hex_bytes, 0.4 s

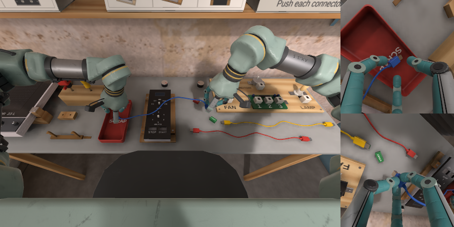R 153 412 325, -20 98 0, -98 -20 0, 5, tips 0 -3 143, 14 6 145, -12 5 146. L -235 466 331, -32 95 5, -92 -32 21, 43, tips 0 30 147, 26 -15 147, -25 -15 146. Base. Head 0 54. Camera 520, 0 82 58, 100 0 0

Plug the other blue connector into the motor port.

800800800800800800E3C8007DC8137F380E7F38008008007EF7FF80F800800800B18800800800800800800800800800800800800800800
